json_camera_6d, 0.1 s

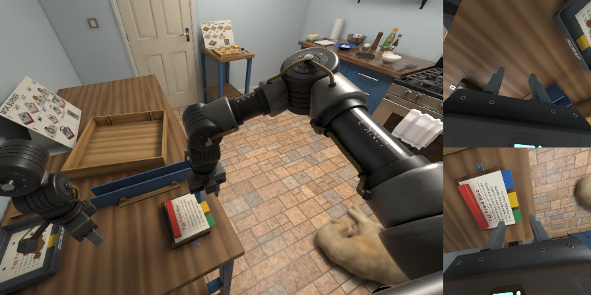R -46 159 605, 0 74 68, 91 -28 31, 50. L -372 249 530, 0 74 68, -82 -39 42, 52. Base. Camera 658, 0 -74 -67
{"right": {"position": [-0.046, 0.159, 0.605], "rotation": [-0.421, -0.615, 0.667, 0.907, -0.284, 0.311], "gripper": 0.050}, "left": {"position": [-0.372, 0.249, 0.530], "rotation": [-0.568, 0.557, -0.606, -0.823, -0.386, 0.417], "gripper": 0.052}, "base": [0.000, 0.000, 0.000]}

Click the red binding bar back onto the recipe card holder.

{"right": {"position": [-0.044, 0.158, 0.605], "rotation": [-0.421, -0.611, 0.670, 0.907, -0.287, 0.309], "gripper": 0.050}, "left": {"position": [-0.373, 0.249, 0.530], "rotation": [-0.568, 0.556, -0.607, -0.823, -0.386, 0.417], "gripper": 0.052}, "base": [0.000, 0.000, 0.000]}
